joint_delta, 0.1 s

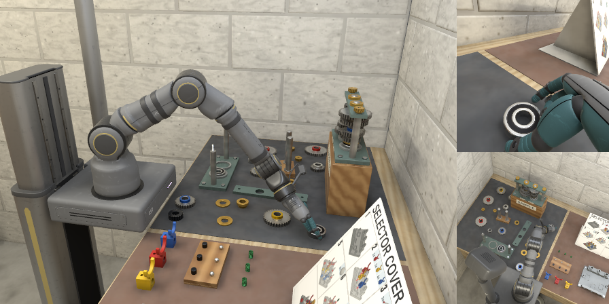R joints -11 51 1 92 88 -34 -4, 634 22 840, 54 17 -82, 31 -95 0, 42, tips 13 2 105, 13 77 105, 5 36 62. Torso joints 556. Base. Camera 580 -900 1478, -19 89 -41, 98 20 0

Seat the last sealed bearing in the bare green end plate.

R500510499491496501505501t500500500i500499500m500500500 B500500500
